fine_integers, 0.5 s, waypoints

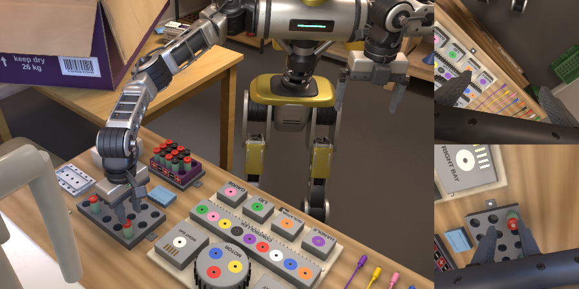R 552 -423 100, -1 1 -100, 82 -57 -1, 34. L 392 99 322, 0 0 -100, 0 100 0, 110. Base. Camera 1165 -178 797, -79 -5 -62, -8 100 1
55181,-42338,10014,-27719,-14504,-1,3382,39152,9902,32209,-29,31403,-1,11000,0,0,0

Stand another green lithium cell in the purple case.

56155,-42826,6771,-27831,-14577,-46,3382,39153,9898,32206,-27,31416,-6,11000,-1,2,3
